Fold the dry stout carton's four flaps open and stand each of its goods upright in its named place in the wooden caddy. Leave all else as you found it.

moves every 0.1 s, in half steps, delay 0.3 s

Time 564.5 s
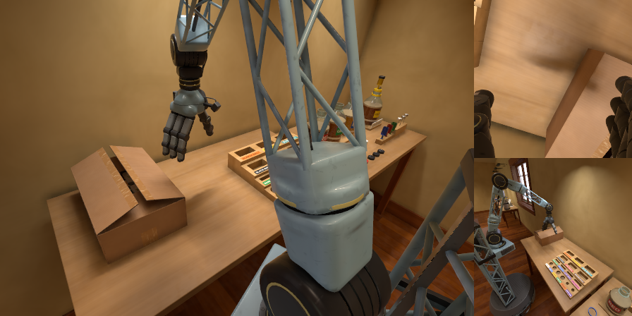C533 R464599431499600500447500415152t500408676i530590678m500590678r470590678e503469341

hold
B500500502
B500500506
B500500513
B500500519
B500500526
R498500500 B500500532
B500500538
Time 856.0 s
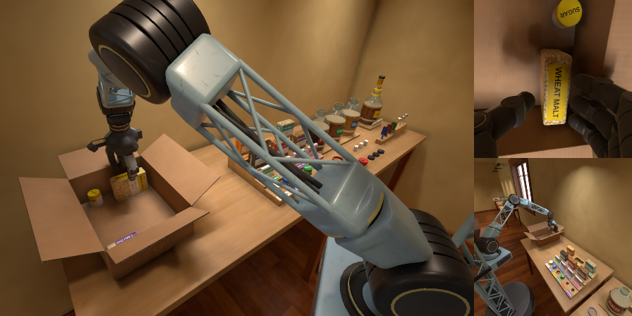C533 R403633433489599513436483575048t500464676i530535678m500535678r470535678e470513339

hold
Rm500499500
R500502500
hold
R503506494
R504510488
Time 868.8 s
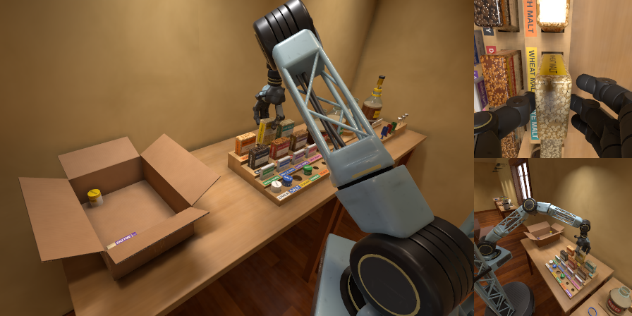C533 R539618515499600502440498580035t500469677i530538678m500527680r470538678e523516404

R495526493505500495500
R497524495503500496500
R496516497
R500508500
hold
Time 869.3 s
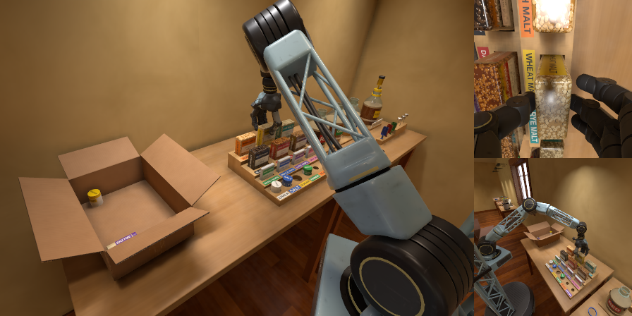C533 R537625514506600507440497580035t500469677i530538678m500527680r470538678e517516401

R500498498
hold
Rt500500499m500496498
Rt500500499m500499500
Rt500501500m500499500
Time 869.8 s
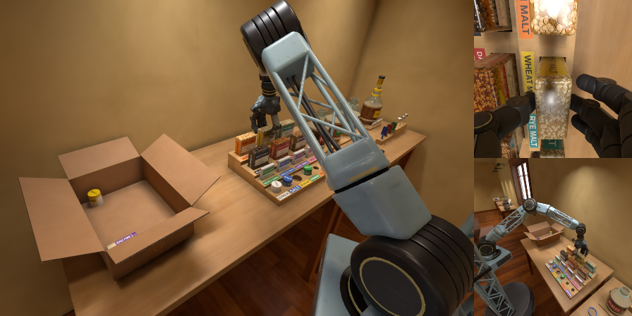C533 R537627513506600508440498580035t500469677i530538678m500527680r470538678e516517401

Rt500501500i500501500m500501500r500501500
Rt500500501i500502500r500502500
Rt500499500m500501500
Rt500497500i500504500m500503500r500504500
R500500500t500497499i500503500r500503500
Rt500497499i500501500r500501500
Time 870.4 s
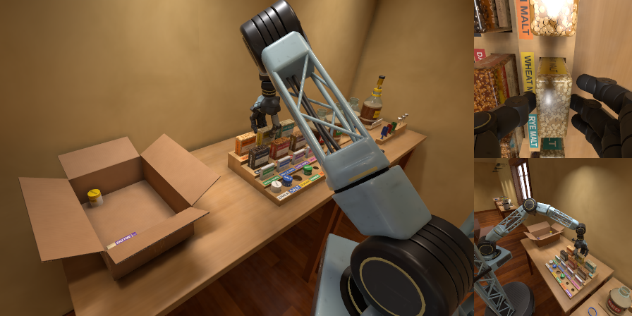C533 R537627513506600508440498580039t500468677i530539678m500529680r470539678e516517401

R500496500i500499500r500499500
R496480497500504500500t500497500i500499500m500502499r500499500
R489458494498508500500i500499500m500504498r500499500e490490486
R465442480496516501500i500498500r500498500e478484474
R439438464493524503500i500497500r500497500
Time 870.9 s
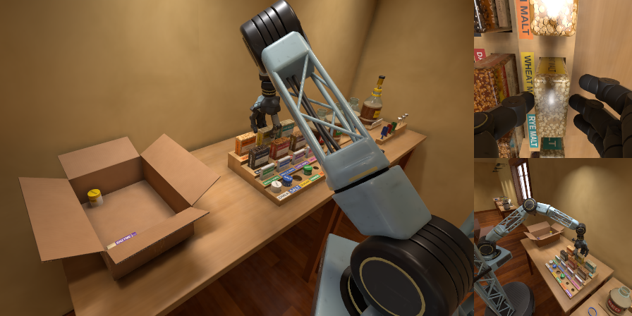C533 R537627513506600508440498580045t500464676i530542678m500532680r470542678e516517401

R410446450491532503500i500497500r500497500
R396458442491538503500i500497500r500497500
R386474438489538504500i500497500r500497500
R386484436489538506500i500497500m500499500r500497500e454498459
R388488437489538506500e456500459
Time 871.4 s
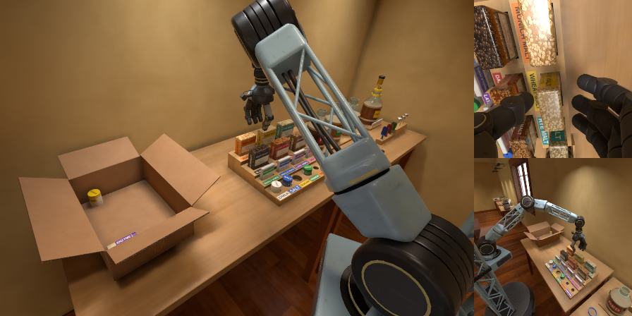C533 R522612505505600502458500591051t500462676i530539678m500536678r470539678e508511391

R385490434489538506500e458498459
R387488434489540506500e462498460
R387490434489540506500
R387492434489538506500
R387490434489538506500
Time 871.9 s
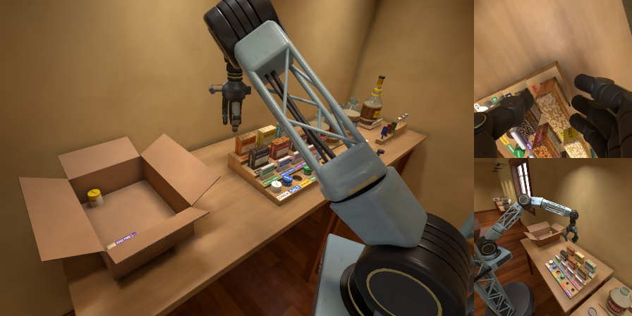C533 R494609489500600493489507599050t500462676i530536678m500535678r470536678e498510382

R386490436491538507500e468498459
R387490434491538507500e466500456
R387492434489538506500e470498457
R389492435489538506500e472498457
R388490437491538509500e474498456
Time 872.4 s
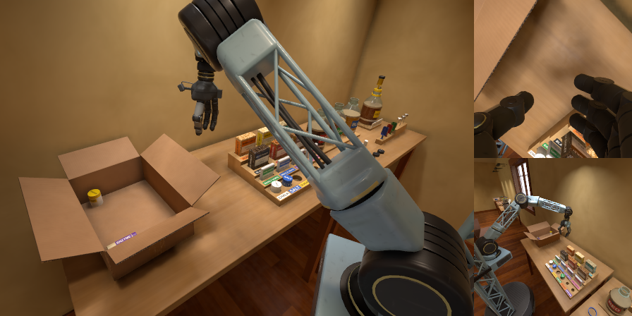C533 R464606471490598485524516596050t500462676i530536678m500535678r470536678e489510371

R387490434491538509500e475498454
R389490435491538507500e477498454
R389490435491540507500e477500454
R387492434491540507500e477502452
R387492434491538507500e475504452
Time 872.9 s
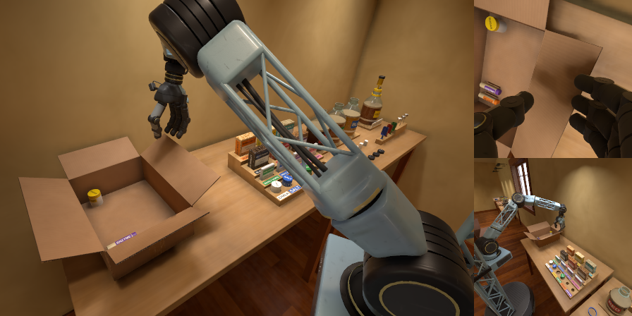C533 R433603453479596482554527580050t500462676i530536678m500535678r470536678e481510358

R389500435491538507500e473508451
R391514435491540509500e471512451
R396540438491540509500
R405564443493538507500
R428592457495532507500
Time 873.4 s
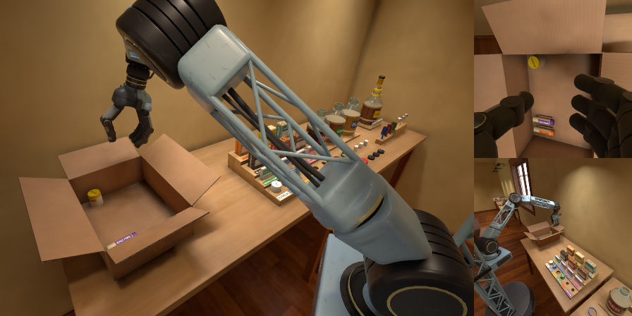C533 R403602435468593483577536553050t500462676i530536678m500535678r470536678e474511346

R450610468497526508500e465544476
R474616484499520506500e468546487
R489606494499512504500e474544498
R500578498500508502500e483530504
R504552501
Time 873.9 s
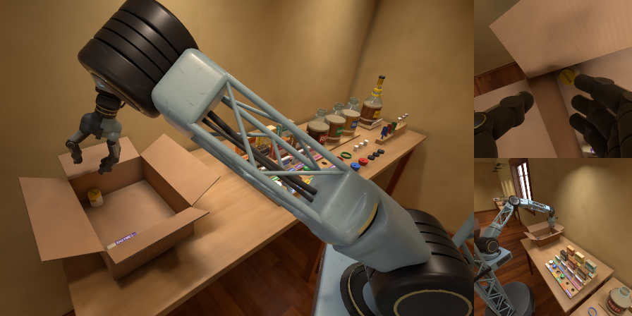C533 R380620422458590488587544524050t500462676i530536678m500535678r470535678e465519336

R502526500
hold
hold
hold
hold
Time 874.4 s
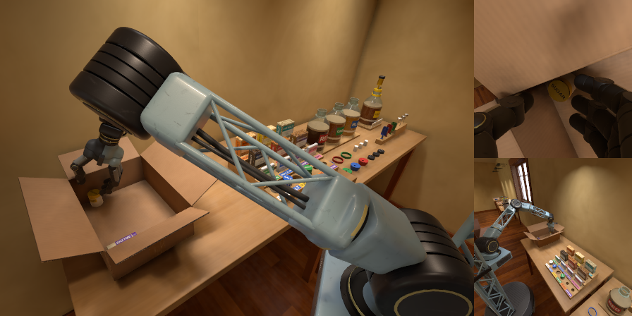C533 R379639421456589491587545517050t500462676i530536678m500535678r470535678e461527337

hold
R502500500
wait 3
R500516500
R500532498
R501544496
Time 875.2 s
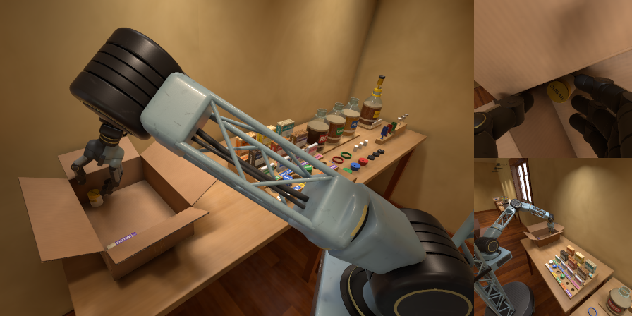C533 R379639421456589491587545518050t500462676i530536678m500535678r470535678e461527337

R503542496
R502536498
R500524500e494514499
R500510500e495510495
Rt500501500
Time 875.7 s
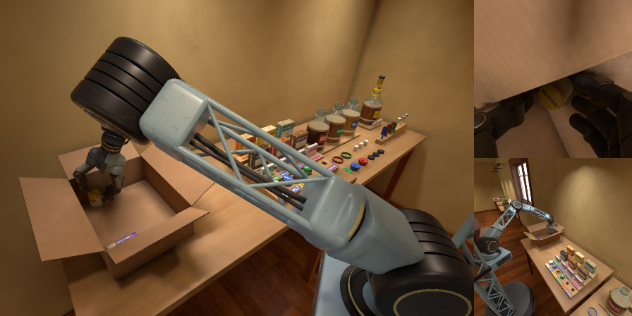C533 R379648420456589491587545518050t500462676i530536678m500535678r470535678e459531339

hold
Rt500502499
R502504500
R504504501
R510502502t500502500
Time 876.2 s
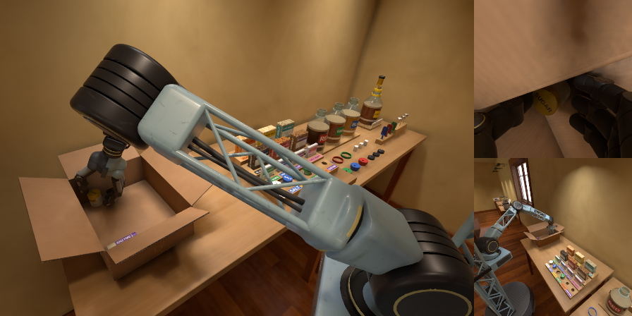C533 R379649420455589491587546518051t500461676i530536678m500535678r470535678e459532338

R520502503t500503500
R527502506
R531502507t500504500
R533502507
R534502505
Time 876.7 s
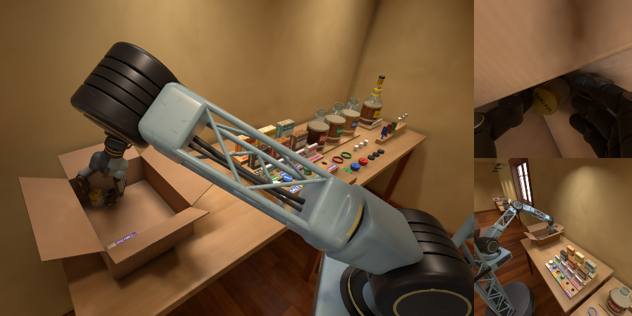C533 R381650421455589491587546518051t500461676i530536678m500535678r470535678e459531338

R534502505t500504500
R534502505
R531500507t500504499
R519492505
R508480501e502492490
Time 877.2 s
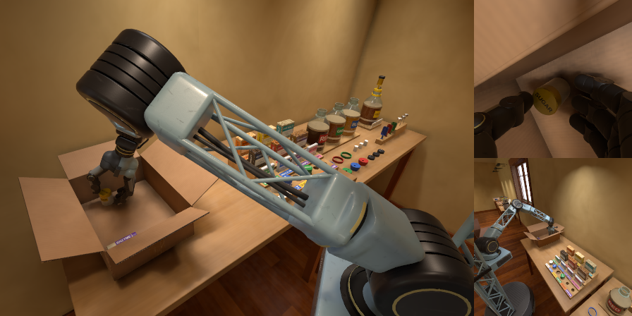C533 R389649422455589491587546517051t500461676i530536678m500535678r470535678e461527340

R502466500t500501500
R500462498t500498501
R500474500
Rt500498500
Rt500499500
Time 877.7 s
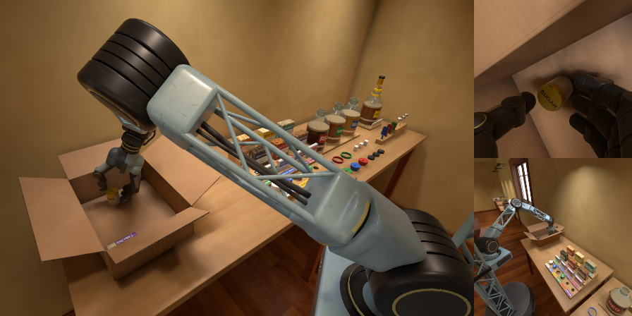C533 R393646423456589491587545518047t500465675i530536678m500535678r470535678e463524339

hold
Rt500502500i500498500m500498500r500498500
R498498500505492493500t500505500i500495500m500495500r500495500
R498494498509480483500t500503500i500498500m500498500r500498500
R495490493514466472500t500501500i500499500m500499500r500499500
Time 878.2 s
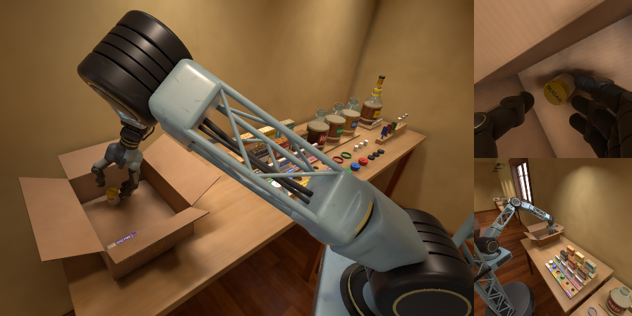C533 R393642423456589491587545518049t500463676i530535678m500535678r470535678e464522338

R495490491518456462500t500501500i500499500m500499500r500499500
R494490489518452460500t500504499i500498499m500497499r500498499e466552469
R493492491518454462500t500501500i500498500m500498500r500499500
R495494491515464470500t500502500i500499500r500499500
R499494494509476479500t500500501
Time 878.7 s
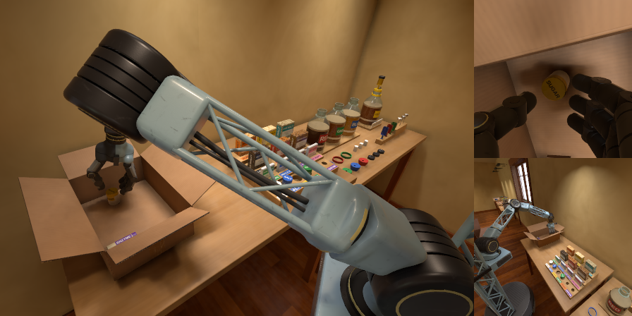C533 R393641422479598493586522545043t500466676i530532678m500532678r470532678e460527334

R498496498506488489500
R500500500
hold
Rt500500499
R500502502
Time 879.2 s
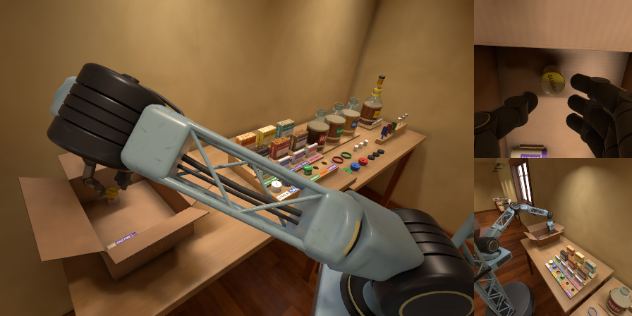C533 R393639421500600500575500566040t500467676i530531678m500530678r470531678e455536329

R500514500
R503526496
R503534496
R500536498
R500534500
R500528500
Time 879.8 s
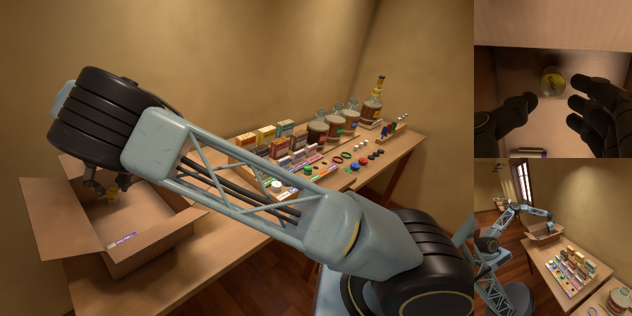C533 R393642420500600500575500566039t500468675i530531678m500530678r470531678e454537329

R502516500
hold
hold
hold
Rt500503500i500497500m500496500r500497500
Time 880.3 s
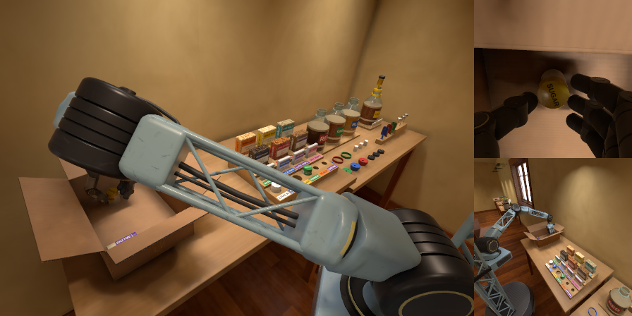C533 R393650420500600500575500566040t500468675i530531678m500530678r470531678e453541330

Rt500504500i500495500m500494500r500496500
Rr500496500
Rt500504500i500495500m500494499r500496500
Rt500504500i500495500m500496499r500496500
Rt500504500m500497500r500496500
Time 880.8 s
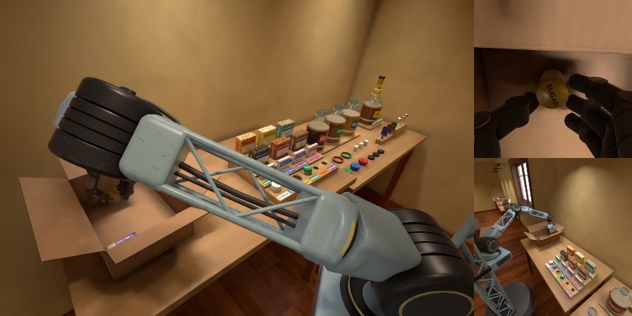C533 R393650420500600500575500566033t500470675i530528678m500526678r470528678e453541330

Rt500501500i500501500m500499500r500501500
Rt500503499i500499499m500498499r500500499
Rt500506498i500497499m500496499r500499499
R500500500
Ri500496499r500498500
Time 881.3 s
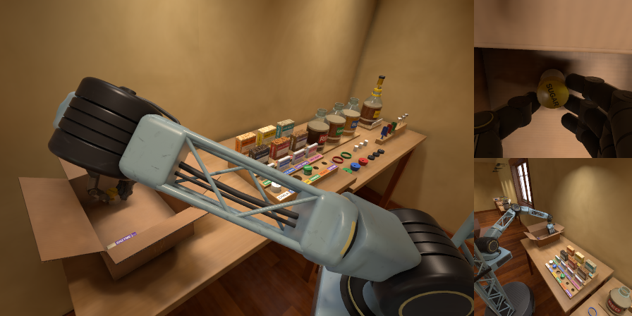C533 R393650420500600500575500566028t500472676i530525678m500523678r470524678e453541330

Rm500496499
Rt500506499m500495499
hold
Ri500496499r500499500
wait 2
R500478500t500507498i500495499m500494498r500499500
R500450500500502500500e505482493
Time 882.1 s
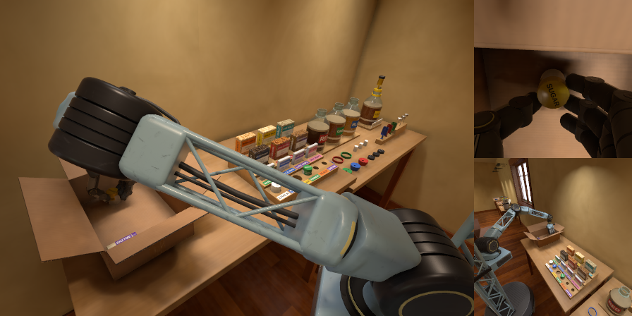C533 R393650420500600500575500566026t500474676i530524678m500523678r470522677e453541330

R500416500e512466490
R500396500500504500500e517456493
R500376500e521448495
R504368501498504500500
R514364502498508500500
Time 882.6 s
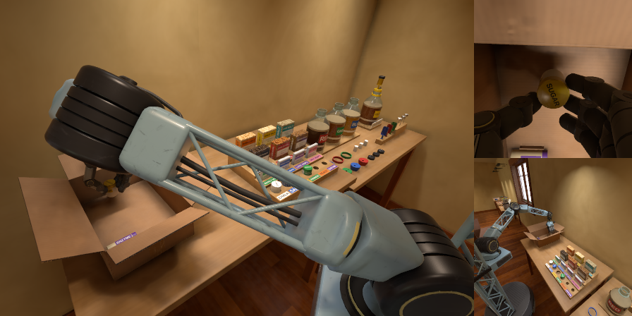C533 R393638420500600500576500565026t500474676i530524678m500523678r470521677e455537328

R533370507500510498500
R561384513500512498500e534440489
R586406519498514500500e536440487
R611440527498518500500
R627468529500518500500
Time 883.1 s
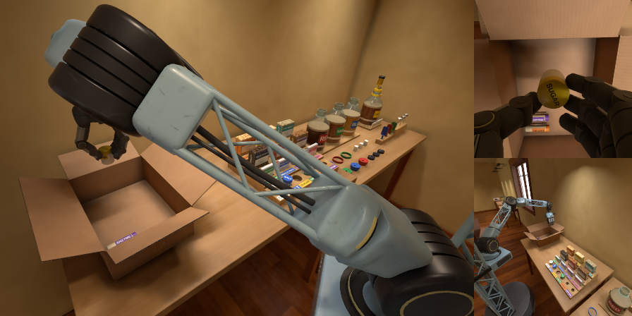C533 R400600421500600501581500559026t500474676i530524678m500523678r470521677e464517326

R631494528500518498500
R633510528500518498500e529466494
R635518531500518498500e524472500
R635518529500518498500e525474508
R635516529500518498500e524476514
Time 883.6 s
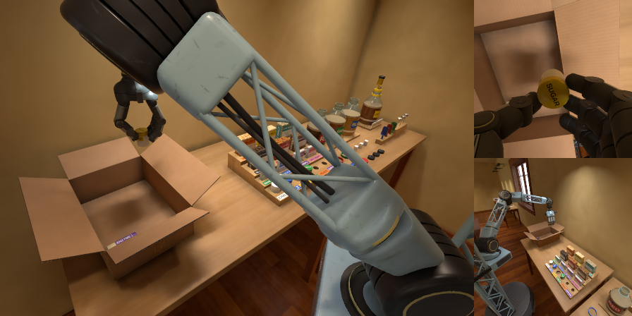C533 R429592428499600500589501546026t500474676i530524678m500523678r470521677e473505323

R633520528500518498500
R631518530500518498500
R633518530500518498500
R633518530500518498500e519488533
R633518528500518498500e517494537
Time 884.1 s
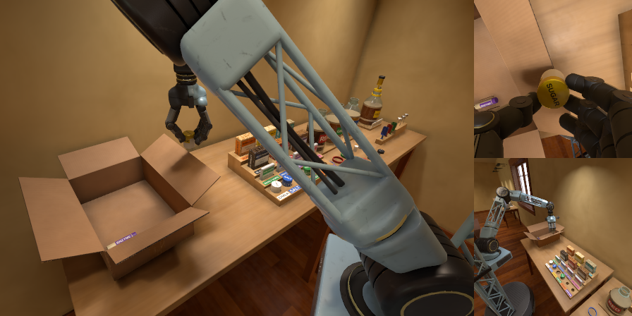C533 R468598437499600500596501529026t500474676i530524678m500523678r470521677e482496327

R631518528500518498500e518494543
R633516528500518498500e521496550
R633516528500518498500
R631518528500518498500
R631516530500518498500
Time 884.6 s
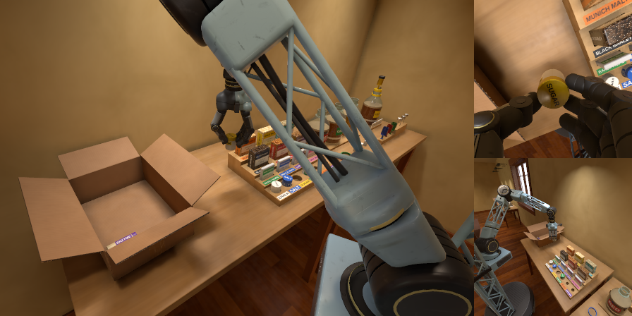C533 R500602444499600500599501514026t500474676i530524678m500523678r470521677e487493335

R631518530500518498500e526508569
R627524527500518498500e525514573
R621532527500518500500e527518575
R612544525500516500500e527524577
R602556522500514498500e525530577
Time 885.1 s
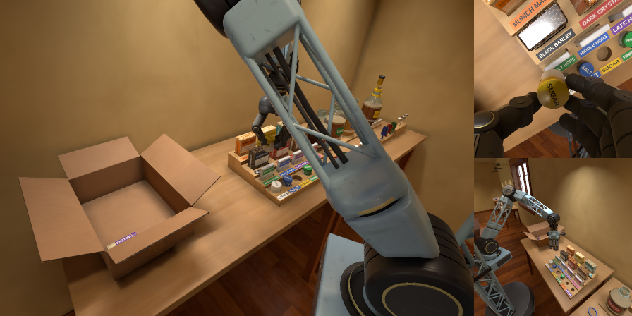C533 R535607452500600500600500498026t500474676i530524678m500523678r470521677e494493352

R582572517502514498500e519536574
R565582514502512498500
R541588508500508498500
R526588504500506498500
R512572502502504498500
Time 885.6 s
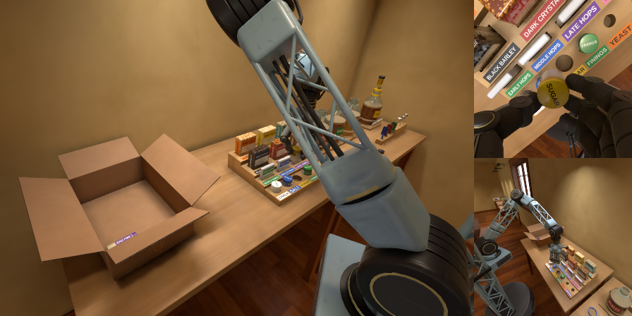C533 R562623458499600500599501484026t500474676i530524678m500523678r470521677e501500373

R504550501e497524522
R500524500e495514509
Re497506504
hold
hold
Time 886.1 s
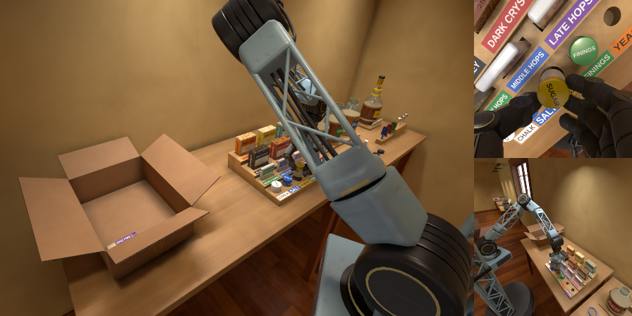C533 R567641460500600500598500480026t500474676i530524678m500523678r470521677e503510386

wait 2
R498504500502502498500
R498508500503502496500
R498512498
R501512496
R501514496
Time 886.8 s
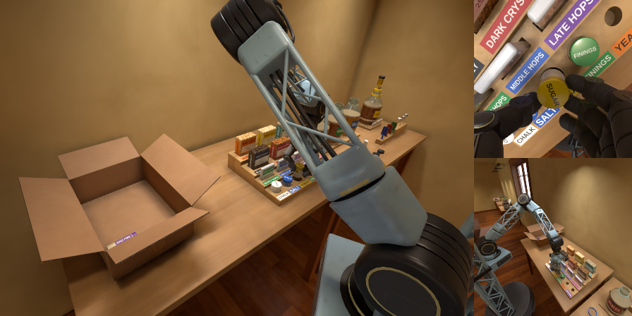C533 R567642460501600501598499479026t500474676i530524678m500523678r470521677e502511386

R499514496
R498516498
R500516500
R502516502
R500516502
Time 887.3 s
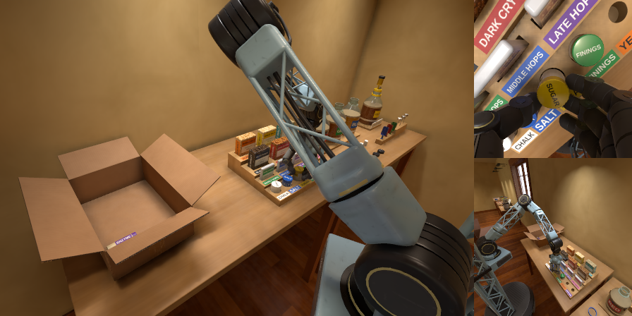C533 R566646459502600501598498479026t500474676i530524678m500523678r470521677e501512387

R500510502
hold
hold
hold
Rt500503499i500497499m500497499
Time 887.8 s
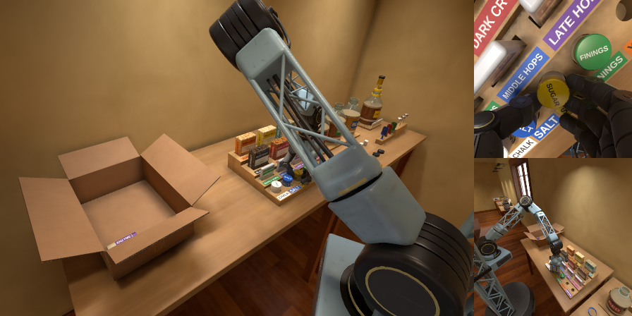C533 R566650459502600501598498479026t500474676i530524678m500523678r470521677e501514389

Rt500499500i500499500m500499500
Ri500501500m500501500r500501500
hold
Rt500499500i500502500m500502500r500502500
Rr500502500
Rt500495500i500505500m500505500r500506500
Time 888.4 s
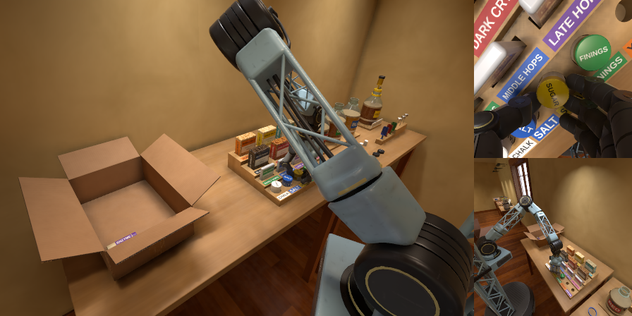C533 R567650459502600501598498479028t500472676i530525678m500523678r470521677e502514389

Rt500495500m500506500r500507501
Rr500506501
Rr500504501
hold
hold
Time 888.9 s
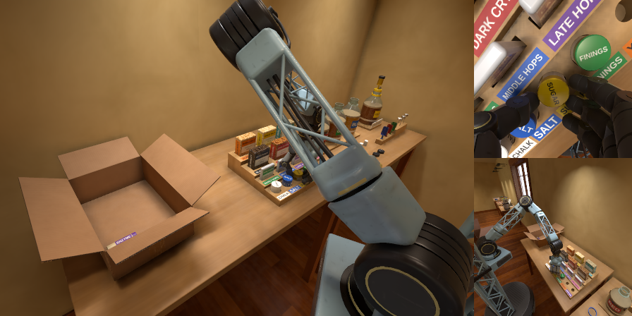C533 R567650459502600501598498479038t500468676i530530678m500529678r470527677e502514389

R500484500
R500468500
R500462498e495484481
R498470500
R500482500500500500500
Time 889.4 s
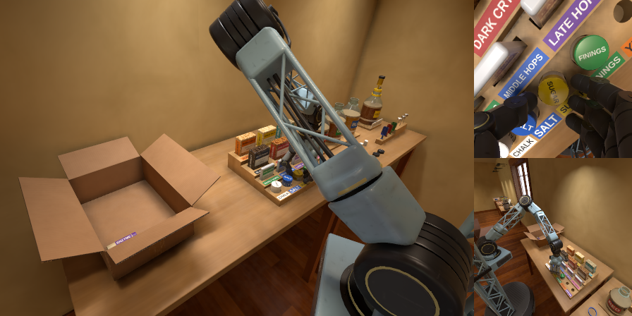C533 R567647459502600501598498479040t500467676i530531678m500531678r470530678e502513388

hold
hold
hold
Rt500498500i500497501m500497501r500498501
Ri500498501m500494499r500494499
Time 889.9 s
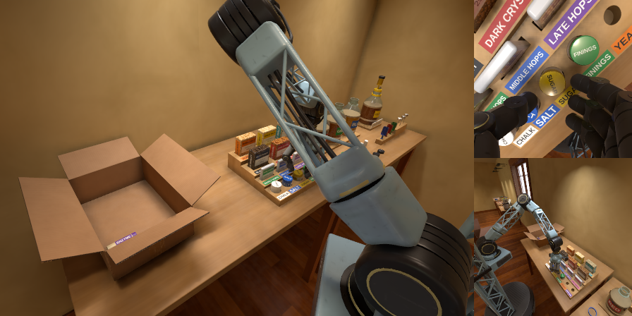C533 R567642459502600501598498479041t500467676i530531678m500531678r470530678e501510385

Ri500498501
Ri500497501m500494499r500494499
Ri500497500m500494498r500495498
Ri500496500m500495498r500495498
Ri500496499m500495498r500495498
Ri500496500m500495498r500495498
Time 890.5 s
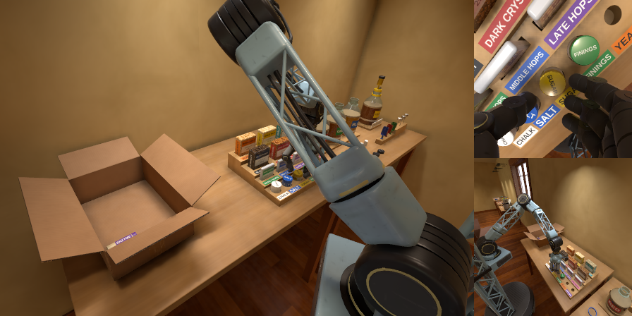C533 R567642459502600501598498479036t500465676i530528680m500525678r470524677e501511385

Ri500496500m500495498r500495498
Ri500496500m500495498r500495498
Ri500496499m500495498r500495498
Ri500495499m500495498r500495498
R500496500i500494499m500493497r500493497
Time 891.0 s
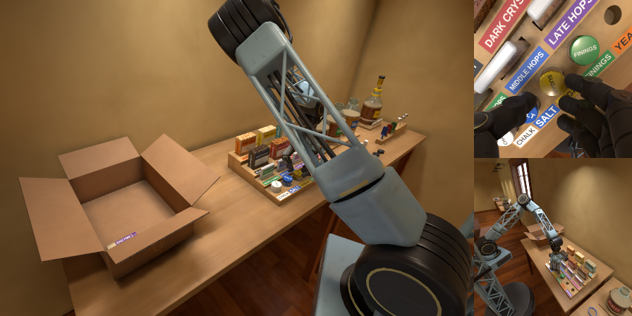C533 R567642459502600501598498479028t500465676i530523680m500517675r470517674e501511385

R500478500500498500500i500494499m500493497r500493497
R498454500502494500500i500494499m500493497r500493497
R494422497502490500500i500494498m500494497r500493496
R487398492502486502500i500495499m500494497r500493496e509444443
R470386485503476505500m500494498r500493496e510432423
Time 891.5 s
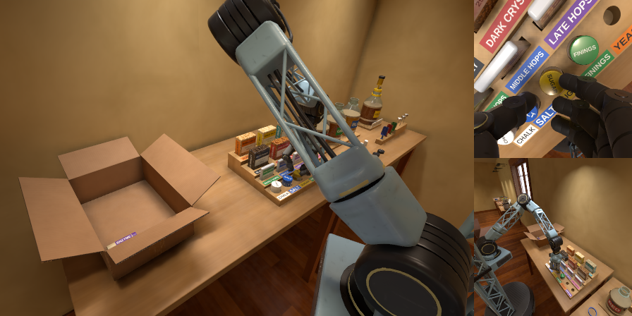C533 R567639459502600502598498480019t500465676i530514678m500507671r470507670e502508383

R449388474503466505500m500495498r500493496
R425404462503456505500m500495498r500493496
R404428453505450507500m500495498r500494496
R389458445505448509500r500494496
R383480442504446511500r500494495
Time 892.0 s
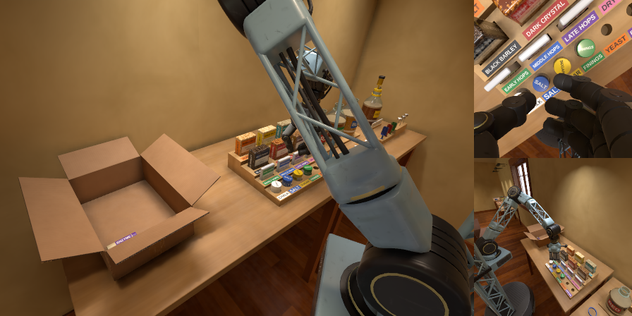C533 R560615456499600505600501498010t500465676i530509677m500499667r470497665e504493366

R381496442504446511500r500494495e531458428
R381504444504446511500r500494495e529466440
R379506441505446509500r500494495
R379506441505448509500r500494495
R381506442504448511500r500495495
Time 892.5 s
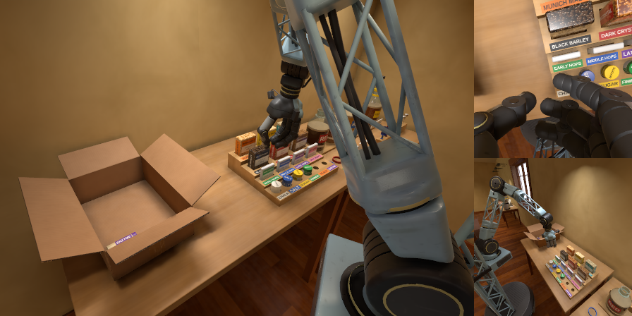C533 R532604442489599508589507544006t500465676i530508677m500494665r470488658e513477341

R381508442502446510500r500495495
R381506444500448510500r500495495
R379506443498448512500r500495495e493502493
R379508443494448511500r500497496e480510501
R379508445494446511500r500498497e471516508
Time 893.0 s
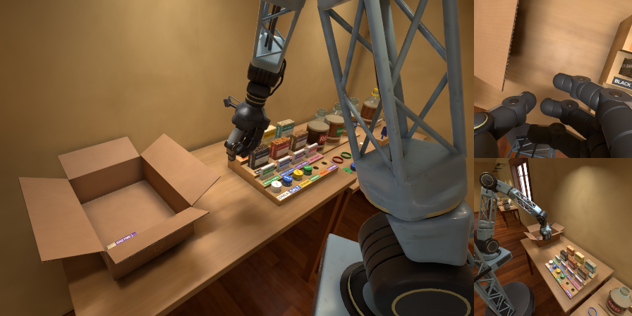C533 R496606424477597503552510585006t500465676i530508677m500494665r470479650e520471329

R379508445492446511500r500499497e464518513
R379506445492448511500e457522514
R379508445492448511500r500500497e451528515
R377510445492448511500r500500497
R379520447492448511500
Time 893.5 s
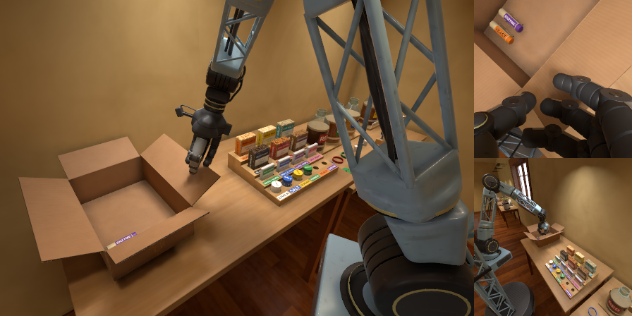C533 R467607410472595488510515598006t500465676i530508677m500494665r470475645e514473329

R382532450490448511500r500499497
R392554453491448509500r500499497
R403578457493452509500r500499497e416574534
R424602466493458509500r500500497e418582536
R445618477493466507500
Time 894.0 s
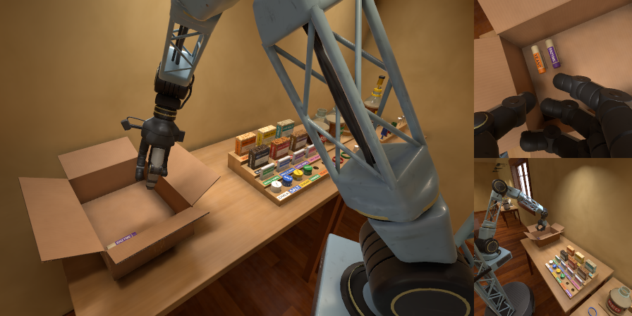C533 R432613393476591467457521588006t500465676i530508677m500494665r470474640e495486335

R469618489495476505500r500500497
R486608498497486504500r500500497
R498582500498492502500r500500497
R502556502500496502500r500500497e475536516
R502528502500498502500r500500497
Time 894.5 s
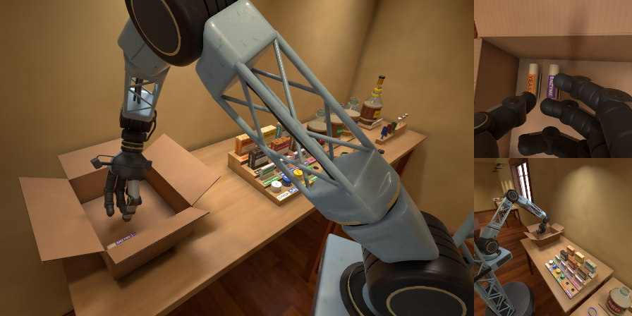C533 R417637386484588456431522569006t500465676i530508677m500494665r470474636e480503343

Rr500500497
Rr500500497
Rr500500497
R500502498r500500497
R503516494r500500497
